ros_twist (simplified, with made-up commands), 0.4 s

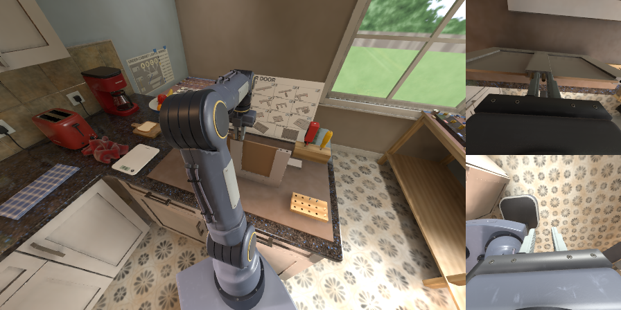R 201 -330 1126, -1 0 -100, 0 -100 0, 32. L 249 537 1187, 0 1 -100, 69 -72 -1, 14. Base. Head 65 45. Camera 5 74 1594, 30 64 -70, 91 -42 0

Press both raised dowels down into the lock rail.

right_twist: {linear: {x: 0.000, y: 0.000, z: 0.000}, angular: {x: 0.00, y: 0.00, z: 0.00}}
right_gripper: {position: 0.032}
left_twist: {linear: {x: -0.001, y: 0.001, z: 0.034}, angular: {x: 0.00, y: 0.00, z: 0.00}}
left_gripper: {position: 0.014}
cmd_vel: {linear: {x: 0.000, y: 0.000}, angular: {z: 0.000}}
head: {pan: 0.00, tilt: 0.00}
